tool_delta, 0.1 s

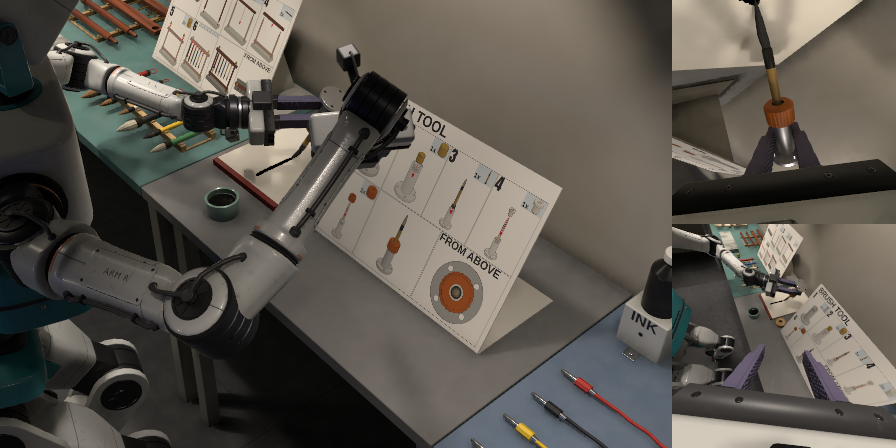R 16 734 1051, -12 74 66, 99 0 17, 70. L -5 926 1482, 99 7 14, -11 -31 95, 29. Camera 1075, 0 63 77, 100 0 0

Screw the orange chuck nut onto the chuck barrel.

R500500500 L502510516500500500471
